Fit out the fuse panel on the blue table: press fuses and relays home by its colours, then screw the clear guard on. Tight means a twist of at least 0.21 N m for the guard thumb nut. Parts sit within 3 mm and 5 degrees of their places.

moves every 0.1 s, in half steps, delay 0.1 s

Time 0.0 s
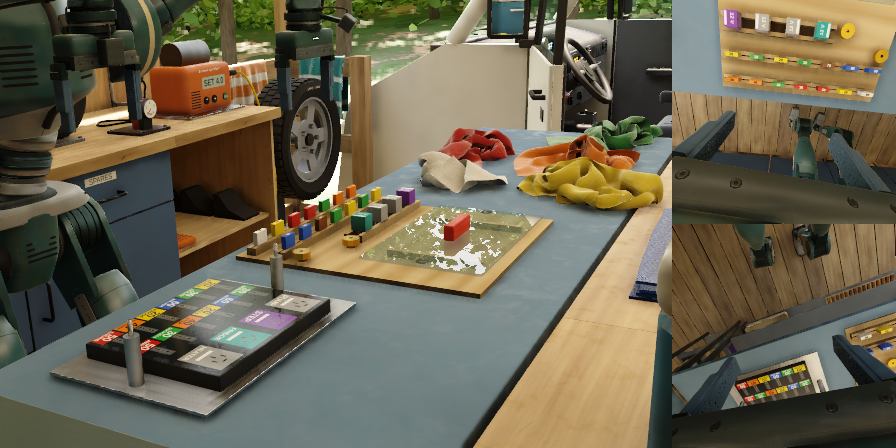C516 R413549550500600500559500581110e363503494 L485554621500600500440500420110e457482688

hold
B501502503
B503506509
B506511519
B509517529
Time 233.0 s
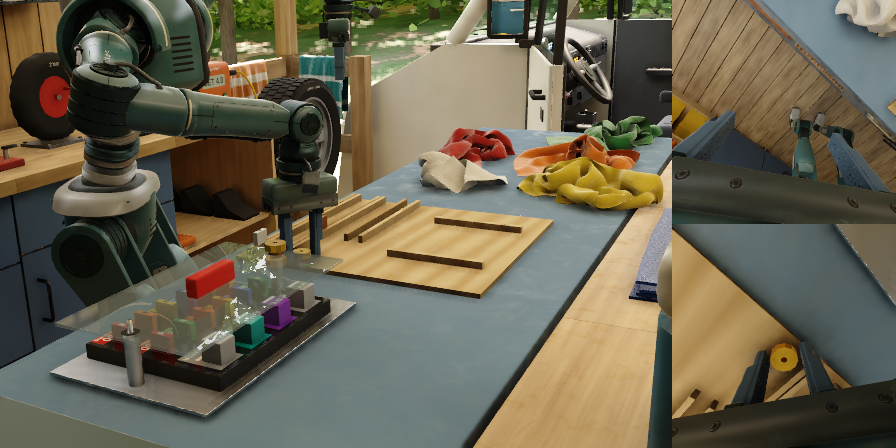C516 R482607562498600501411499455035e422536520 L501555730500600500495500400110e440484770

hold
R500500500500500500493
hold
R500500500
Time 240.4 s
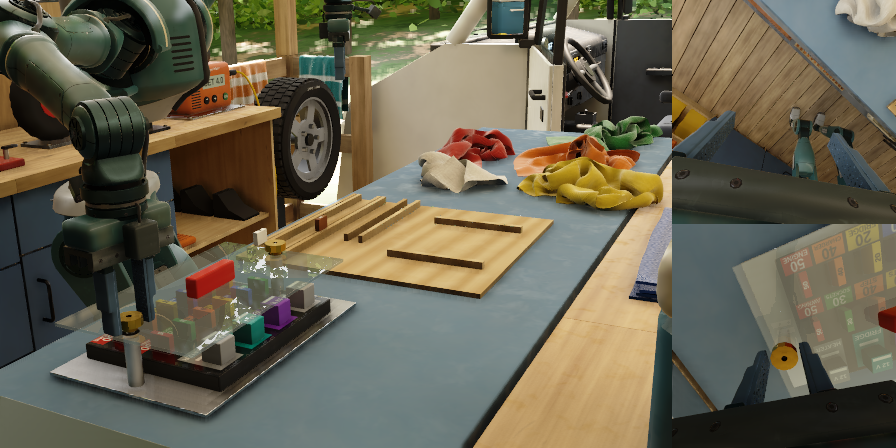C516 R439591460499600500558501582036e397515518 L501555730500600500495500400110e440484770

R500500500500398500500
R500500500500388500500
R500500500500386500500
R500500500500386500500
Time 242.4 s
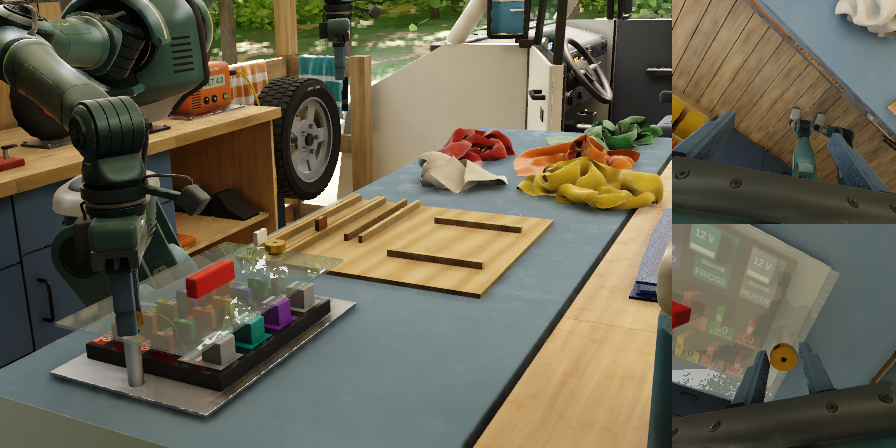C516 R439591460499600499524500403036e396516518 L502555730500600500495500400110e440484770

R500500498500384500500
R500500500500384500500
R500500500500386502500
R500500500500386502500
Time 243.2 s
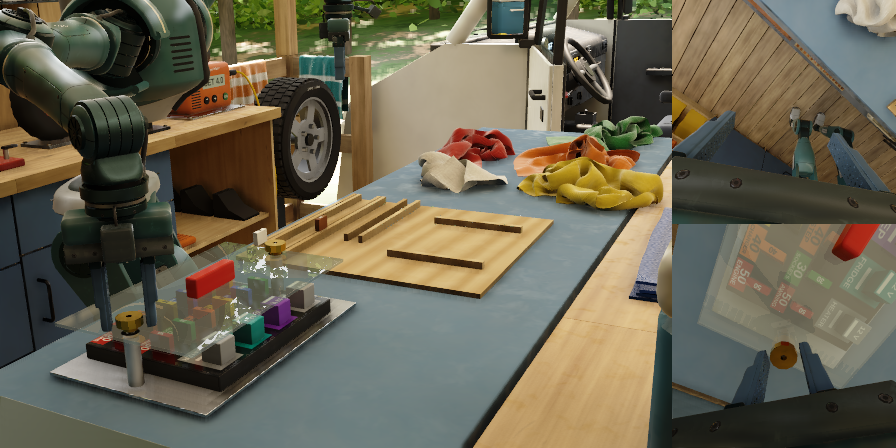C516 R439591460499600500595501530036e396518518 L501554730500600500495500400110e440484770

R500500500500488500500
hold
R500500500500500500493
hold
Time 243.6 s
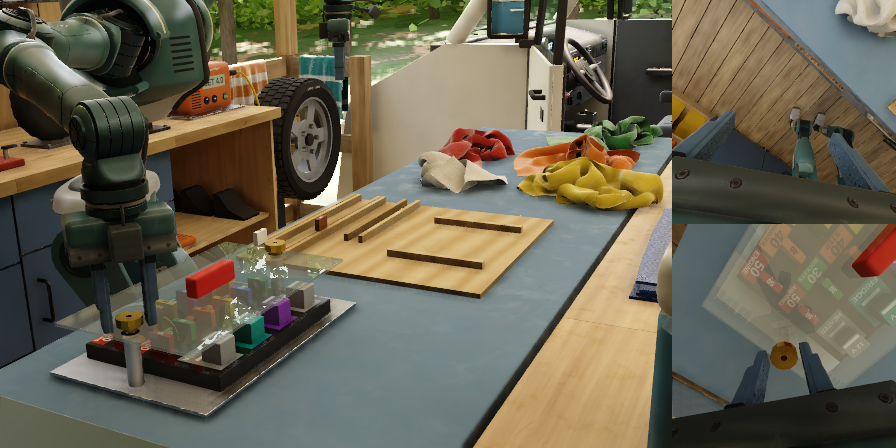C516 R439591460499600500591501541036e396518518 L501555730500600500495500400110e440484770

R500500500500500500493
R500500500500500500493
hold
R500500500500500500493
R500500500500526500504
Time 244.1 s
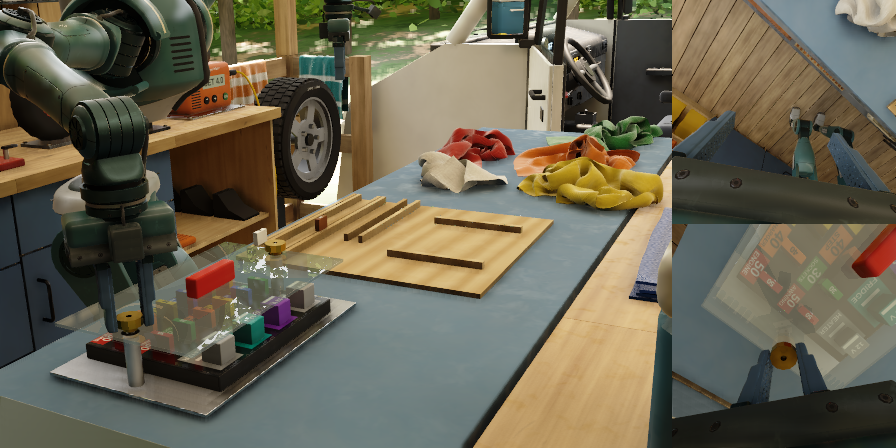C516 R439591460499600500591501541028e396518518 L502555730500600500495500400110e440484770

R500500500500568500500
R500500500500602500500
R500500500500612500500
R500500500500614500500
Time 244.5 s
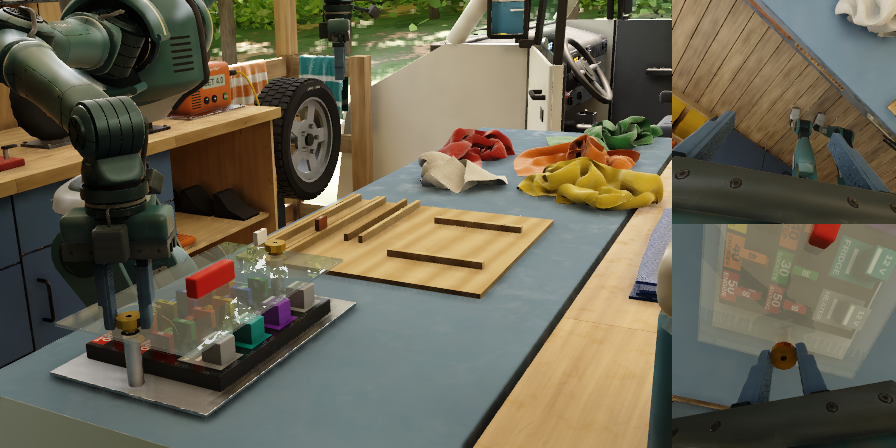C516 R439591460499600500599501490028e396517518 L501555730500600500495500400110e440484770

R500500500500614500500
R502500500498614500500
R502500500498614500500
R502500500500616500500e498504500
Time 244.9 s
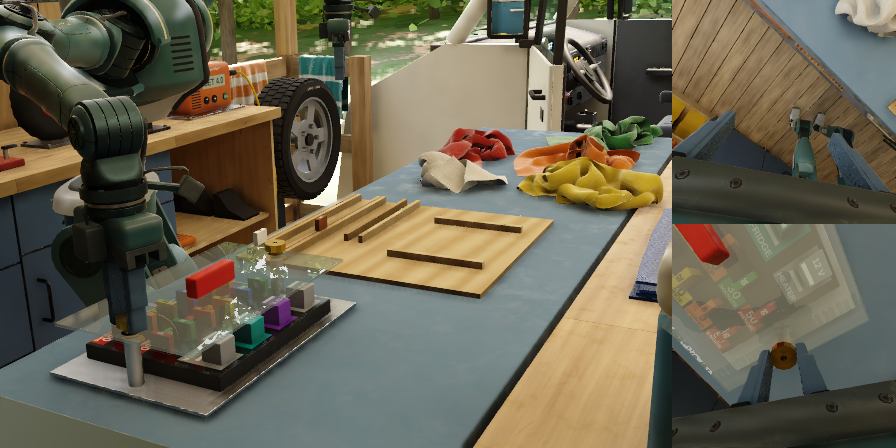C516 R439591460499600500561500421028e396516518 L501555730500600500495500400110e440484770

R502500500500616500500
R504500497500616500500
R504500497500614500500
R504500497498614500500
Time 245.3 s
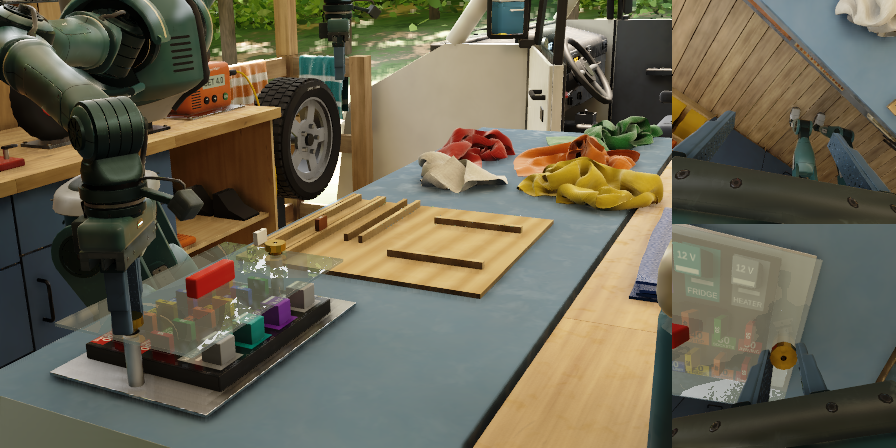C516 R439591460499600500483500402028e396517518 L501555730500600500495500400110e440484770

R504500497498614500500
R503500495498614500500
R503500495498616500500
R503500495498616500500e500504500
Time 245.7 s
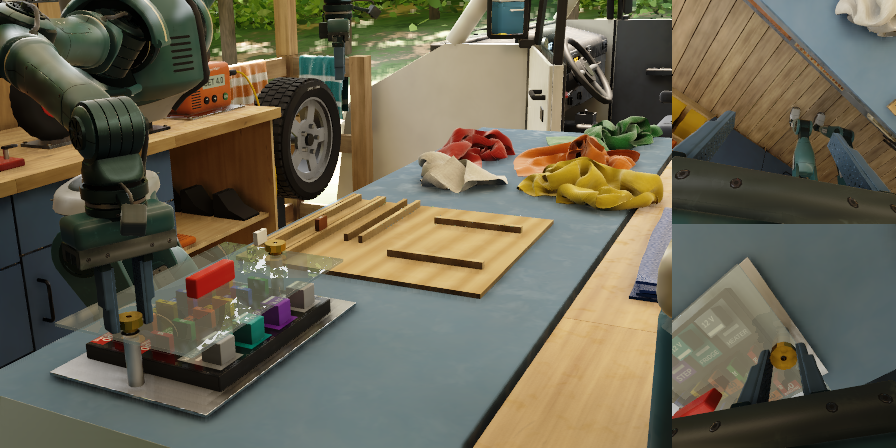C516 R439591460499600500416499445028e397516518 L501555730500600500495500400110e440484770

R503500495498614500500
R501500496498614500500
R501500496498616500500
R501500496498616500500
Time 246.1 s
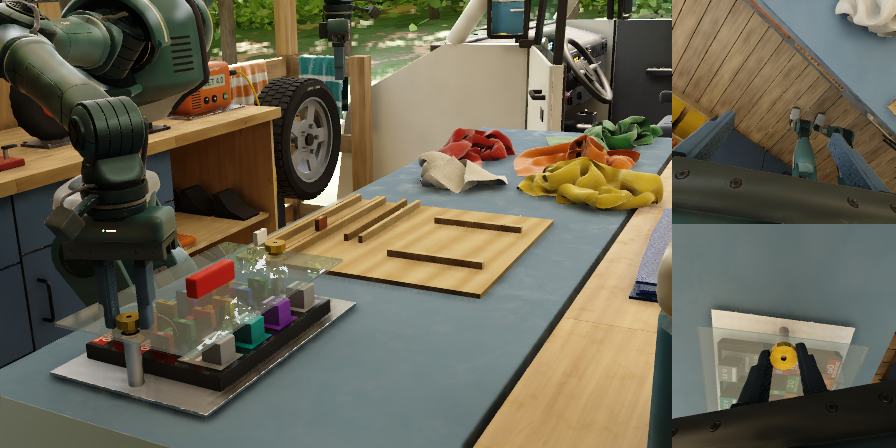C516 R439591460499600501403499525028e397516518 L501555730500600500495500400110e440484770

R501500496498614502500
R501500496498614502500
R499500496498614502500
R499500496498614500500e498506498
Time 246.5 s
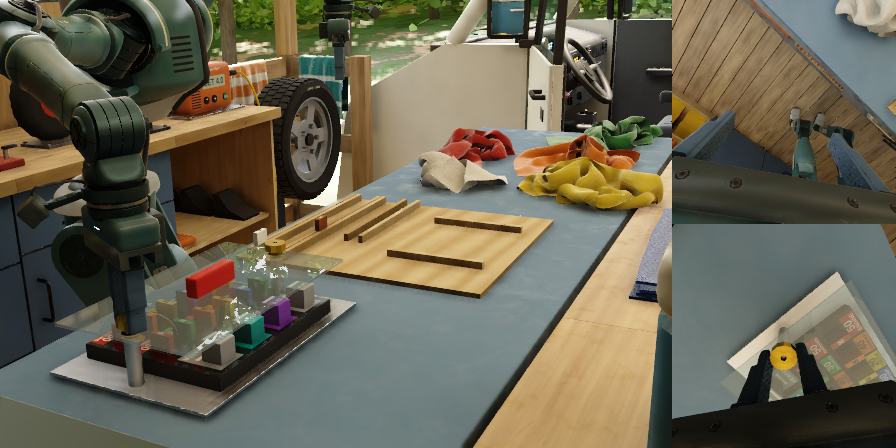C516 R439591460499600500452499588028e397515518 L501555730500600500495500400110e440484770

R499500496498616500500
R499500496500616500500
R500500498500614500500
R500500498498590500500
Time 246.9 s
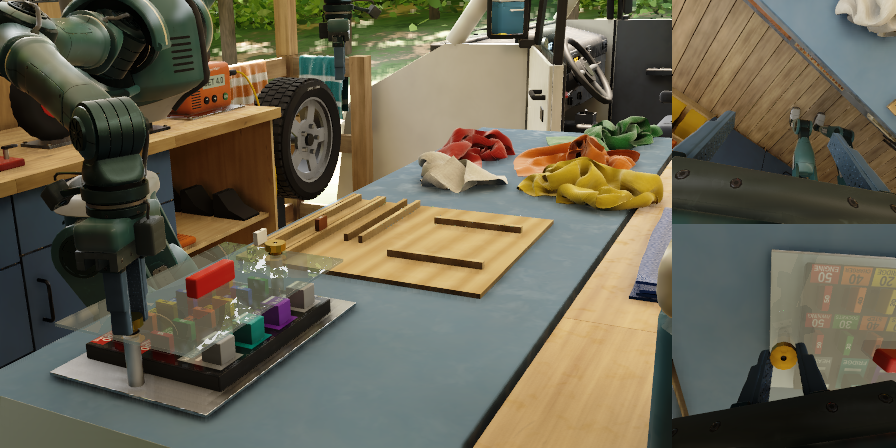C516 R439591460499600500532500595028e397516518 L501555730500600500495500400110e440484770

R500500498500546500500
R500500498500514500500
hold
hold
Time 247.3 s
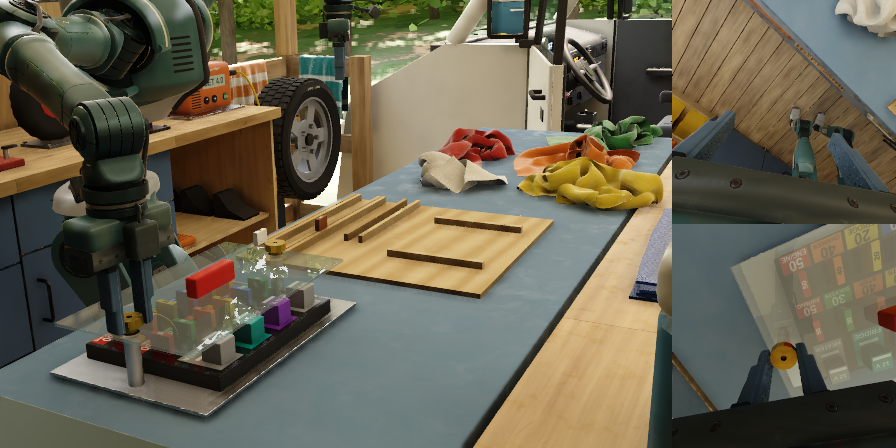C516 R439591460499600500560500580028e397515518 L501555730500600500495500400110e440484770

R500500498498498500510
R500500498498498500508
hold
hold
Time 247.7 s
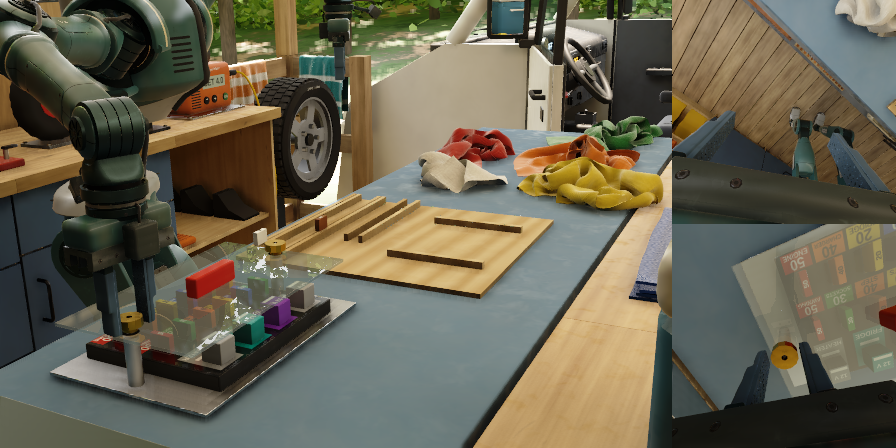C516 R439591460499600499559501581036e397515518 L502555730500600500495500400110e440484770

R500500502500476500500
R500500502500432502500
R500500500500398502500
R500500500502388500500
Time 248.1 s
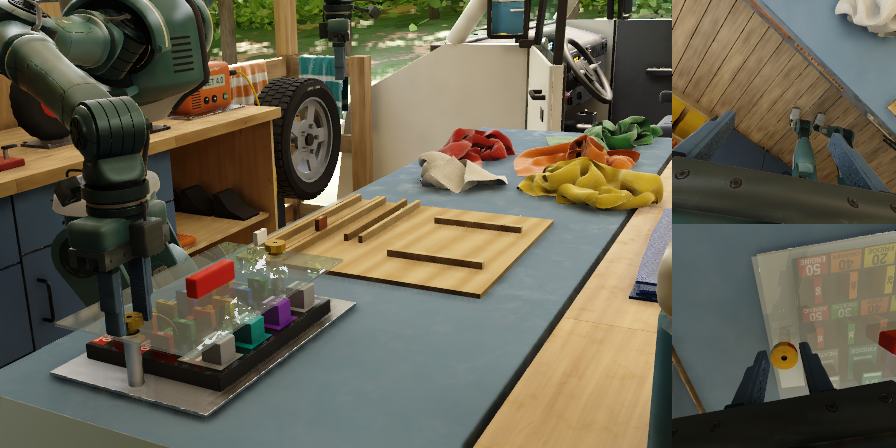C516 R439591460499600499531501595036e397515518 L501555730500600500495500400110e440484770

R500500500502386500500
R500500500500386500500
R500500500500386500500
R498500500500386500500
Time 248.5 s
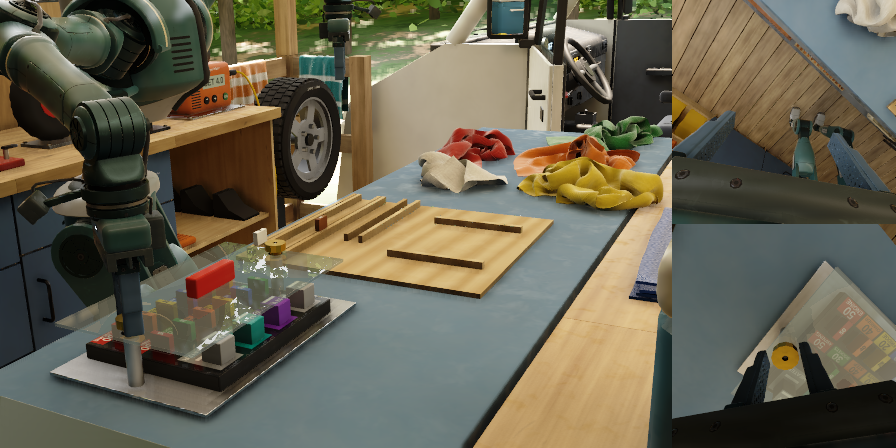C516 R439591460499600500452500588036e397515518 L502555730500600500495500400110e440484770

R500500500500384500500e494506501
R500500500500384500500
R500500500500386500500
R500500500500386500500
